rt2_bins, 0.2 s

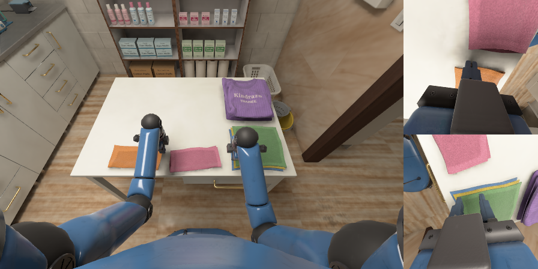R 479 -151 892, 26 0 -97, 97 3 26, 39. L 531 199 831, 1 0 -100, -100 3 -1, 3. Base. Head 0 55. Camera 102 0 1582, 57 0 -82, 0 -100 0

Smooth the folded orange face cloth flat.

0 128 128 128 128 128 128 149 128 128 122 128 128 128 237 128 128 128 128 128
